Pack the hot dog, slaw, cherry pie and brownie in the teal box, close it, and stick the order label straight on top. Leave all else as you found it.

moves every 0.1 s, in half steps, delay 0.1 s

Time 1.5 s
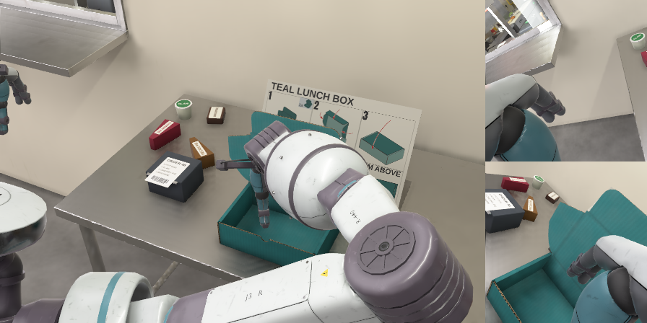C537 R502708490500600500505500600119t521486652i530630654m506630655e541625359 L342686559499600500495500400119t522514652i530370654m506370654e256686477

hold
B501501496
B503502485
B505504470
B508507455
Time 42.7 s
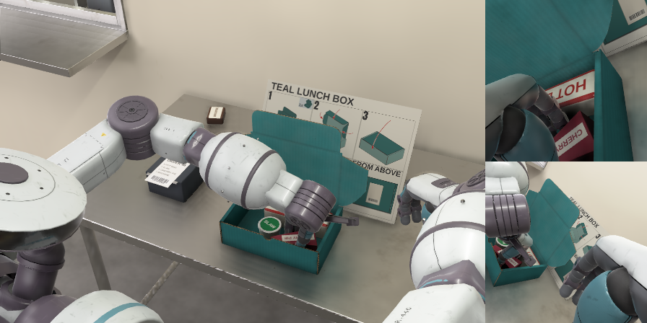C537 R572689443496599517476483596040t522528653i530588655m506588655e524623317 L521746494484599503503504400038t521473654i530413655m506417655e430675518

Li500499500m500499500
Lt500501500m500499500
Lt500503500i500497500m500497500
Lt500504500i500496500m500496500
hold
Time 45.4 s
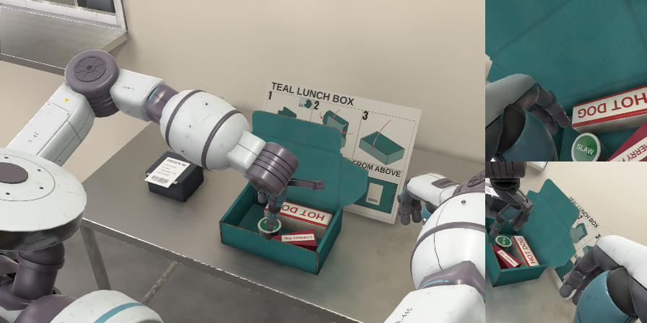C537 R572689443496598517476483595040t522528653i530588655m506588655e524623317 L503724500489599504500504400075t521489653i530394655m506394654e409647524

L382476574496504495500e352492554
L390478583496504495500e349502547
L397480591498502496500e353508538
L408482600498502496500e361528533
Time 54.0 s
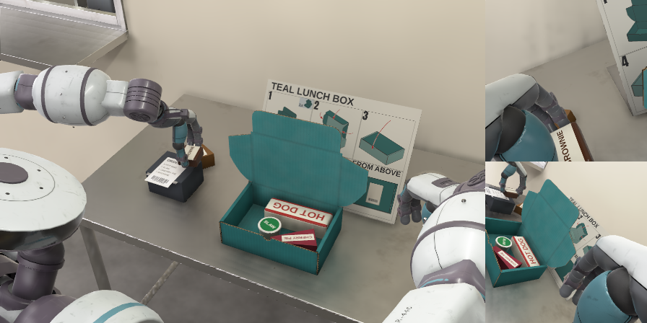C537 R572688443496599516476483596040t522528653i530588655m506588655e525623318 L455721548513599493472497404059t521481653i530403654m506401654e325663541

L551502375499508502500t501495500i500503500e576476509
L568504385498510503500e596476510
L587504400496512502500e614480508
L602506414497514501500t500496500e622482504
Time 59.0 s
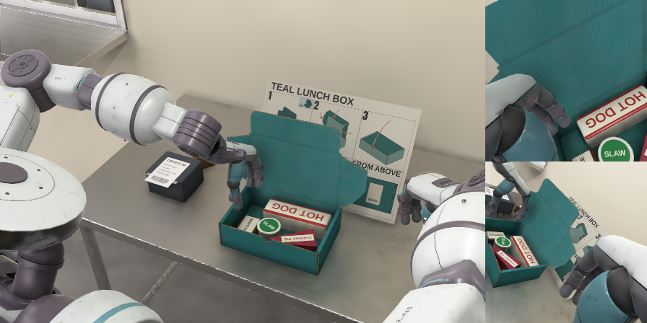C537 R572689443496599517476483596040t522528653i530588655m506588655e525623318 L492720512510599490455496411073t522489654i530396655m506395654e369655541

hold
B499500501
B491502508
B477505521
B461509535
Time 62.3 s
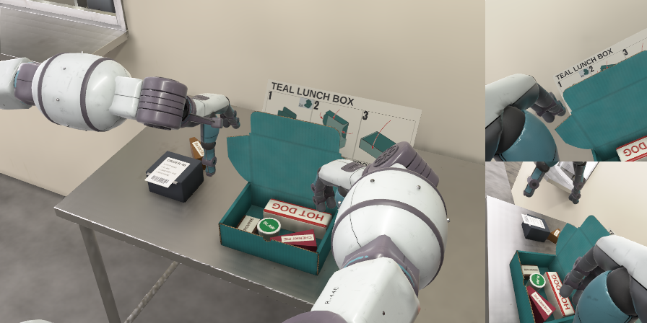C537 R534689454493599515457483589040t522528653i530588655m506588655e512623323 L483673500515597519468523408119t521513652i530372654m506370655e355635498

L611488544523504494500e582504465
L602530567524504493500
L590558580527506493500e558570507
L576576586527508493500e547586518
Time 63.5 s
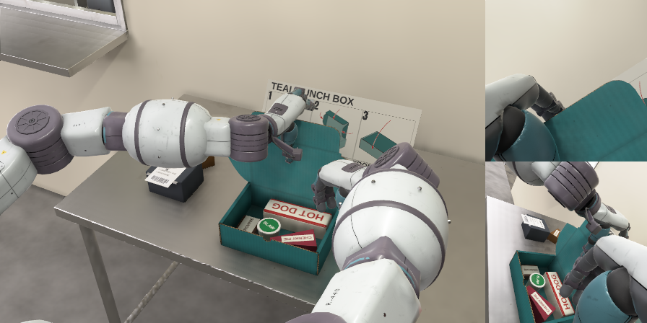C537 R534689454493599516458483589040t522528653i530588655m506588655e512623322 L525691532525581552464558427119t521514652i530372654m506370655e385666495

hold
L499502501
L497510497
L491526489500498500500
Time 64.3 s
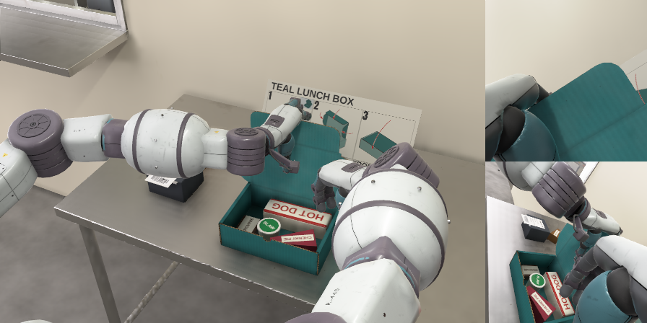C537 R534689455492598516458483589040t522528653i530588655m506588655e512623322 L522696528526581553465559427119t521514652i530372654m506370655e383668497

L478510451511500497500
L486518466521498493500i500497499e499532507
L496524487530498487500e501562510
L504534507537500483500i500497499e503590511
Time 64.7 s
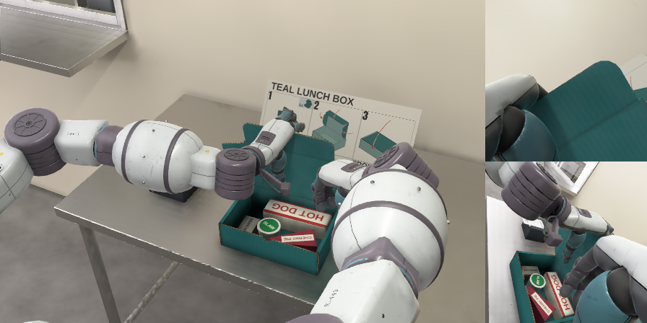C537 R534688454492598516458483589040t522528653i530588655m506588655e512623322 L518697518529575560467566432119t521514652i530371654m506370655e381670499

L510538524542500480500e503602508
L514540531544500481500e506608503
L516548535539498483500i500501500e510606496
L517552539534498486500e507596493
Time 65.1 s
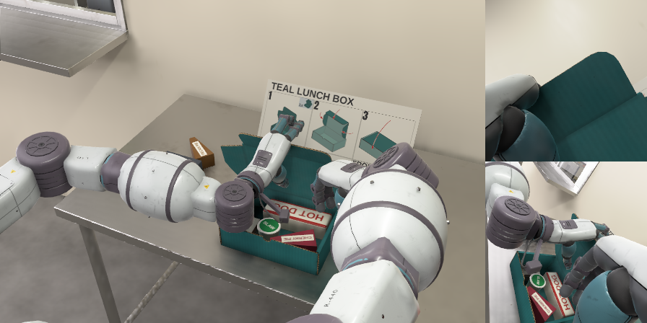C537 R534688454493598516458483589040t522528653i530588655m506588655e512623322 L519701521538550578479587455119t521514652i530368653m506370655e382694500

L516538532527500490500e506574491
L509522520517500494500e501552493
L503512508510500496500i500502501e503532494
L501506504e500516497
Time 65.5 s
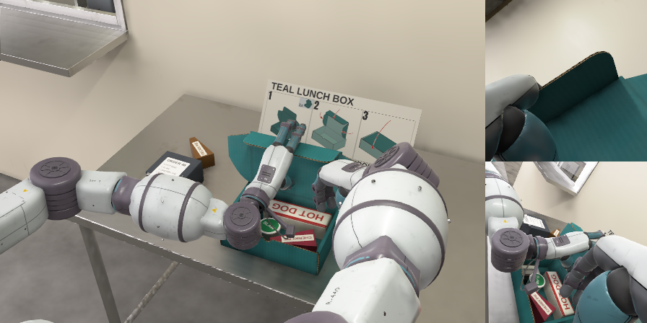C537 R534689455492599515458483589040t522528653i530588655m506588655e512623322 L522706526540536584484593467119t521514652i530369653m506370655e383703499

Li500501501
hold
hold
R510500507501502501500t500497500i500502500m500503500 L496496493492500506500t500491502m500503500
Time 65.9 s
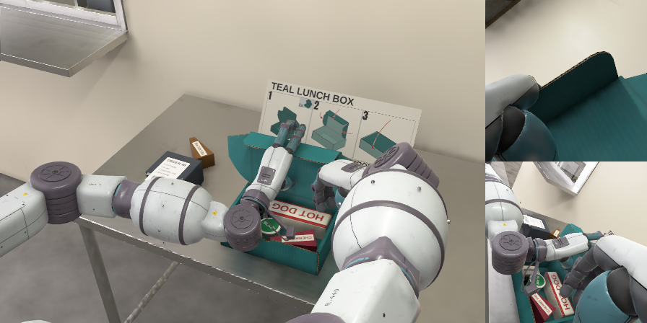C537 R534689454493598516458483589040t522528653i530588655m506588655e512623322 L522706526541534584485594469119t521514652i530371654m506370655e383705499

R521498515501504504500t500495500i500505500m500505500 L490484482482500510500t500488502m500506500
R530498524503506506500 L481466465470498516500t500486501m500509500
R537496531504508507500t500497500 L476452451462500519500t500488500m500510500e496456507
R546498536506512508500 L467424431459500519500t500489500m500511500e493396510
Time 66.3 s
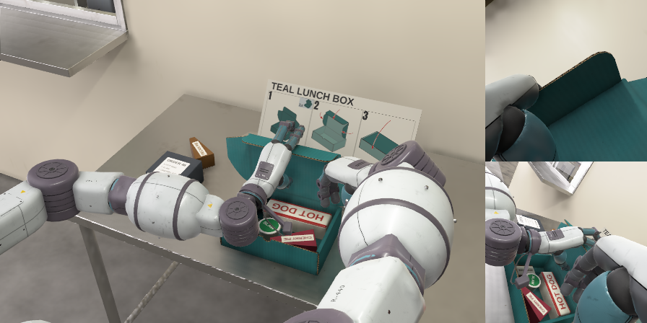C537 R538688457491598517460481590048t521524653i530592655m506592655e514624325 L520704522538547580480588458107t521502653i530373654m506376655e382703500

R553498541507512510500 L460404421459502519500t500490500m500511500e492342506
R558502546507514510500 L443392433462508516500t500489500m500511500e462350513
R563504553507514510500 L426392458465514510500t500489500m500511500e429406526
R563508562509514508500 L404406504469522503500t500489500m500511500e393460543
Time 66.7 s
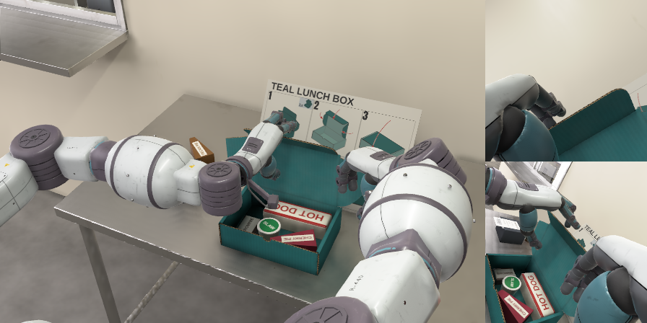C537 R548688466485596522469475592050t521523653i530593655m506593655e519628332 L511687508533571563469571436087t522488653i530373654m506390655e378678502

R561512566507512507500 L393424543475526497500m500511500e359498555
R560518565506512506500 L385450572480524495500t500499500m500506500e349530554
R557522565506510506500 L385470583484520493500t500501500m500505500e353552544
R554528565507510504500 L388490591487516496500t499500500m500504500e356550532
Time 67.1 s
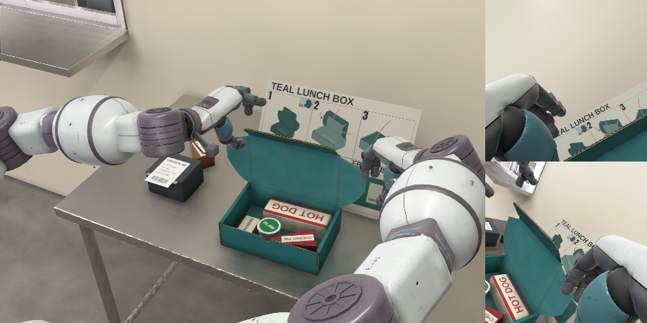C537 R560689479481594527479469593050t521523653i530593655m506593655e524634345 L491671512541580543458559431070t522479653i530373654m506403655e353675512

R549530568507510504500 L393504597491514497500t500499500e362544521
R539534572509514506500 L413528605491512497500e376550512
R527534575510516507500 L439554611490512496500t500499500e402560505
R518536576511518508500 L478578608490514496500t500499500e441564500
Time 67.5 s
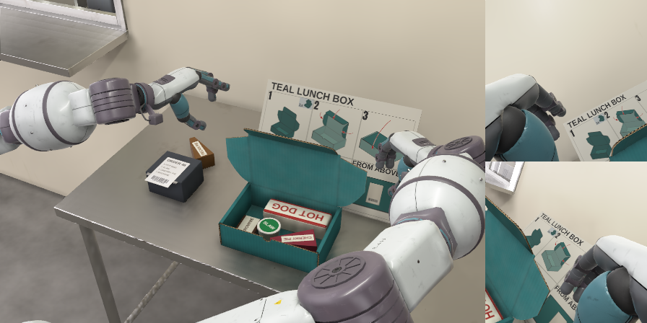C537 R571696495478592534488463592050t521523653i530593655m506593655e528642363 L468673533547582532451554432069t521479653i530373654m506407655e321688517

R509538573511518508500 L515596599490514496500t500499500e479564499
R501534568511518508500 L545602583491514497500t500501500i500501501m500501500e513560498
R495530559511518508500 L559600572491512497500t500496499i500504501m500503499e533554498
R490524550510516507500 L560590559494510497500t500501500i500502500m499500500e542546497
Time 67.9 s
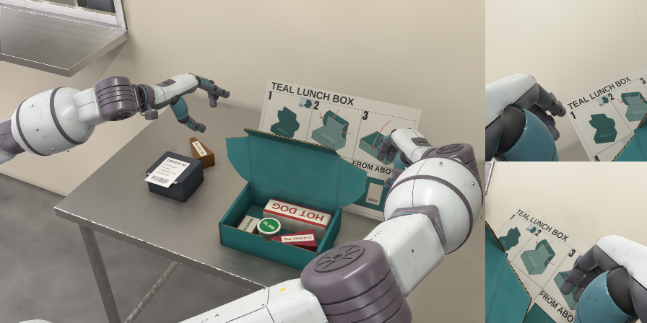C537 R572702509477588541500458591050t521523653i530593655m506593655e530646369 L471690550550584522446550433068t521478653i530373654m506407655e319697517

R492520540510512504500 L554578548497506497500t500499500i500504500m500499500e541540495
R492512531509510503500 L544558532497504497500i500506499e535528495
R493512521506508503500 L531542522497504497500i500509500
L517520511i500509500
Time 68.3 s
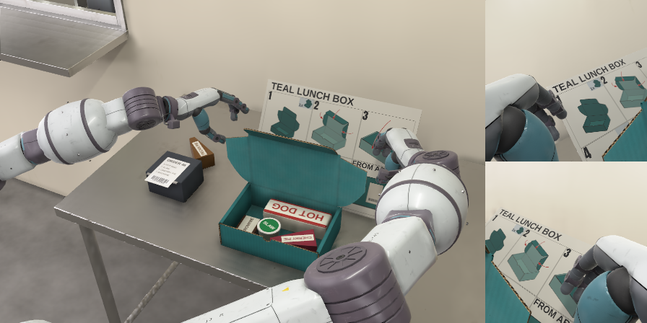C537 R571707518477585548510453588050t521523653i530593655m506593655e531650373 L481707560552584515442548434064t521477653i530380655m506407654e327704516

R497502503 Li500510500
L501500499i500511500
Li500511500
Li500510500
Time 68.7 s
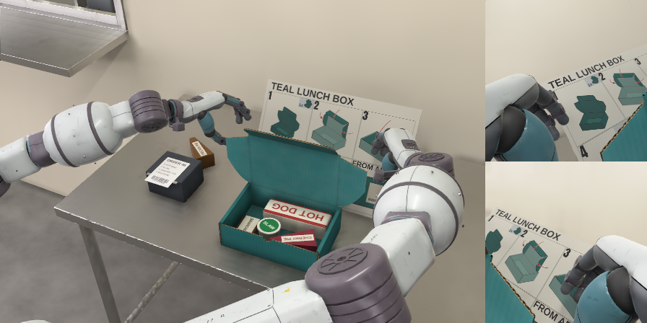C537 R570707519477584550512452587050t521523653i530593655m506593655e531651373 L484709561553584514442548435057t521477653i530393655m506407654e329705516

Li500510500
Lt500497500i500501500m500501500
L501500501t501491499i500502500m500503500
Lt500501500i500503500m499500500
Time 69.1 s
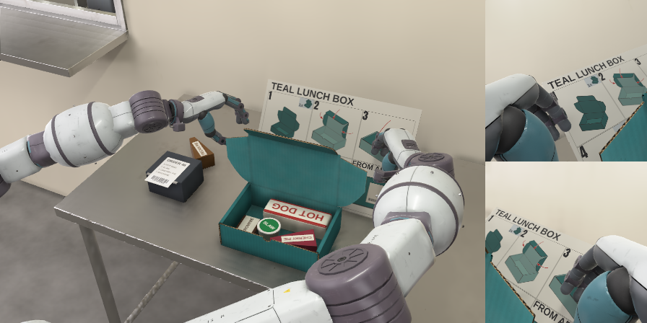C537 R570707519478584550512452587050t521523653i530593655m506593655e531651373 L484709561553584515442548435051t521476653i530404655m506407654e329705516

Lm500499500
hold
hold
R489500506 L513500493
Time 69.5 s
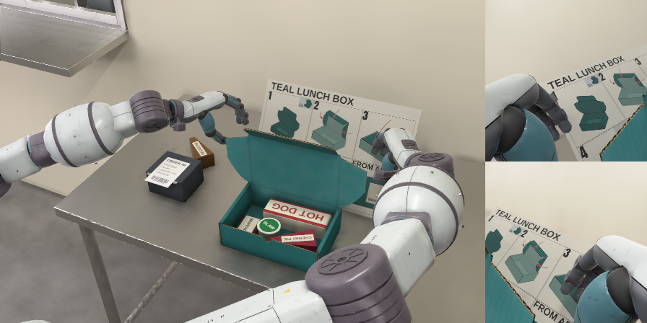C537 R570707519478584550512452587050t521523653i530593655m506593655e531651373 L484709561553584515442548435049t521477653i530406655m506407654e330705516

R479500507 L525500486
R473500502 L522502477
R477500489 L508500474
R476498473 L494500466
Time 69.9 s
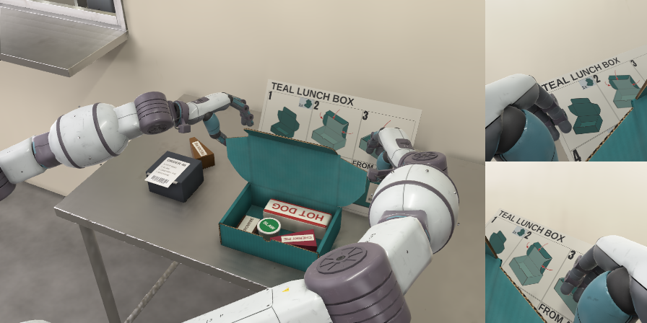C537 R567707520478584550512452587050t521523653i530593655m506593655e531650372 L488709559553584514442548435050t521477653i530406655m506407654e333706515

R476500465499504499500 L487498459500496503500e487500502
R480502463491520494500e488460452 L486502461500480514500e507486501
R481502470483538486500e463412475 L488504466499462524500e538468498
R480498475481542485500e441378500 L491506466499458524500e554464497
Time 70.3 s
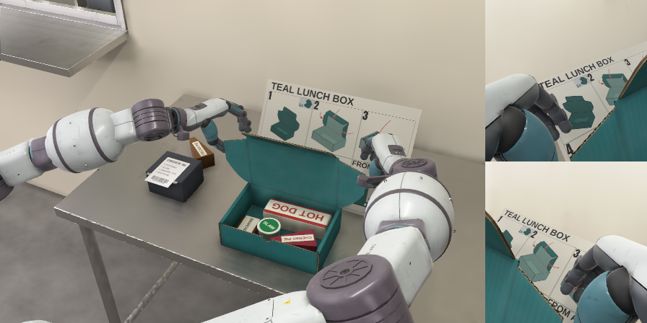C537 R563708514482585549517454587050t521523653i530593655m506593655e530646363 L485709552549585517444547432050t521477653i530406655m506407654e332706516

R479498473484538487500 L491502466499462521500
R477500472487530493500 L494502463497470514500t503500500
R473502473491522497500 L501502459496478510500
R464504479492512506500t501500500 L512504456490488504500t503500500
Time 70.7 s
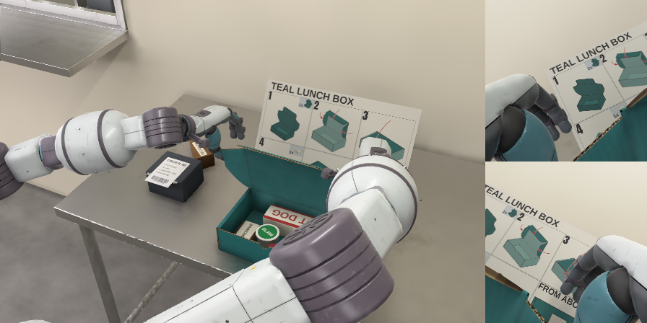C537 R559708508500591542536461585050t521523653i530593655m506593655e519624364 L482710546532591527458539418050t520477653i530406655m506407654e341701515

R455504489489502517500 L528502455482496499500
R450494499488486533500 L532494459467512490500e516514496
R455480503485470547500e509514514 L532478464455530481500e496522499
R465480502483454551500e531546525 L527476473452546478500e483532500
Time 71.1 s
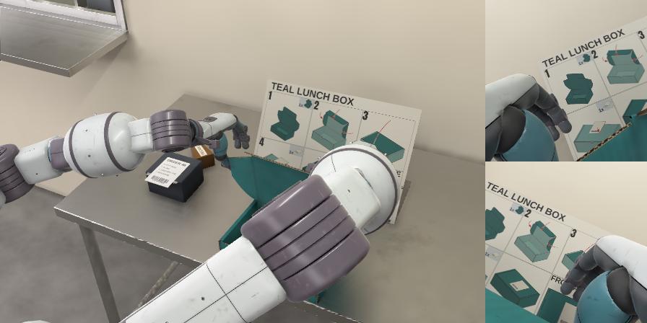C537 R550709505490593536541471586050t522523653i530593655m506593655e512616367 L487711536533593515460528413050t522477653i530406655m506407654e347702514

R475494503482440541500 L522490480457560483500t500501500
R483510497492444526500 L514504486476556487500
R487516485510466507500 L501512482503534486500t499501501
R484516465530488493500 L486514466525512483500
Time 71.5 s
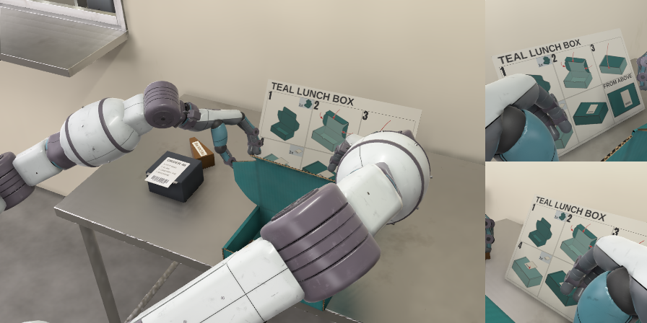C537 R542707504455588515510488599050t522523653i530593655m506593655e521629372 L492709529541588475430512429050t522477653i530407655m506407654e344710513

R477516446545498483500e547568364 L474518449544500478500
R474522444549500478500e548592354 L473524445549498476500t500501500
R478536454549500478500e544614364 L478536451548500477500
R483542463545500480500t499500500e539634381 L484542462544500478500
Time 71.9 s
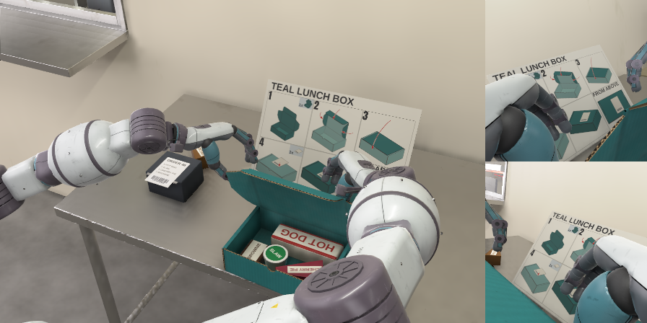C537 R538710496464586537505462593050t522523653i530593655m506593655e528640351 L488711522552585497433538437049t521476654i530407655m506407654e335718513

R486544466542500483500e532652396 L487544468541500481500
R486540469539500483500t499499500e522658412 L487540470538500481500
R487532476532500487500 L490532476531500486500t500503500
R493526484523500491500 L494530483521500490500t501505500
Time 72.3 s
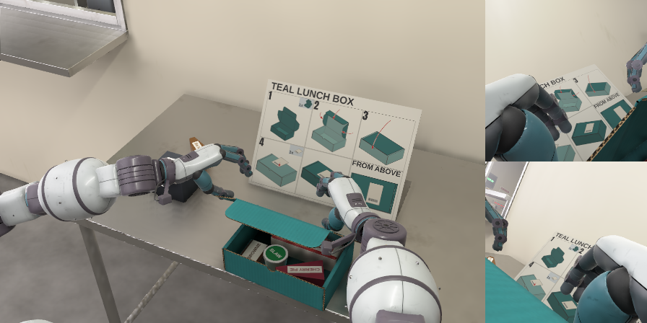C537 R535717491476575561497436577048t521525653i530593655m506593655e534668330 L485718516563575521440564452047t521474653i530407655m506407654e327733509

R500518492513500496500 L499522493511500494500t502509500
Rt501496501 Lt502511501
Lt502514501
Rt501495501 L504514501t502515502
